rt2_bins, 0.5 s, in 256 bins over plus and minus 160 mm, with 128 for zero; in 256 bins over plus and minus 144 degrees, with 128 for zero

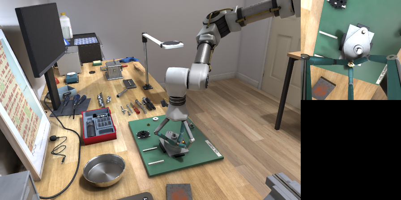R 529 -292 38, 0 0 -100, -98 22 0, 17, tips 0 -15 167, 13 8 167, -13 7 168. Base. Camera 834 381 605, -26 -86 -43, -95 32 -5

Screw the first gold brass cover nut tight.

0 128 128 128 128 128 128 244 128 132 128 125 126 128 132 126 127 128 128 128
